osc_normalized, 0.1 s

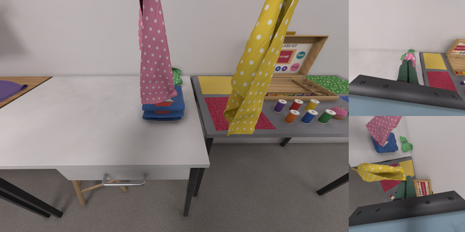R 541 -203 1269, 73 17 -66, 67 1 74, 2. L 662 73 1263, 88 0 -47, -9 -98 -16, 2. Base. Head 0 40. Camera 241 0 1177, 77 0 -64, 0 -100 0

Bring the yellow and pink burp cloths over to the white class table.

[0.000, 0.000, 0.000, 0.000, 0.000, 0.000, 1.00, 0.000, 0.000, 0.000, 0.000, 0.000, 0.000, 1.00, 0.000, 0.037, 0.001, 0.000, 0.000]
